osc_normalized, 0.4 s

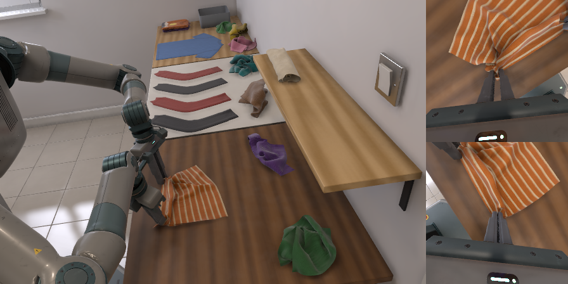R 472 -74 782, 17 22 -96, 77 -64 -1, 2. L 472 123 774, 12 -7 -99, -48 -88 0, 13. Base. Camera 643 -810 1528, 2 83 -56, 99 -10 -11

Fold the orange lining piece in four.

[0.006, 0.002, 0.026, 0.000, 0.000, 0.000, 0.93, 0.002, -0.001, 0.033, -0.002, -0.010, -0.015, 0.90, 0.000, 0.000, 0.000]
